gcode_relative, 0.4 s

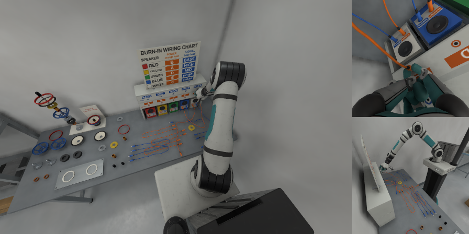R 701 -287 180, 61 -2 -80, 79 -5 61, 22, tips 0 35 64, -14 14 85, 10 2 139, -11 2 140, 15 3 79. Base. Camera 12 160 919, 57 -20 -80, -33 -94 0

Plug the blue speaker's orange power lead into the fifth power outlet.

G91 G1 X-2.9 Y-0.4 Z-0.7 A0.0 B0.0 C0.0 S7.4
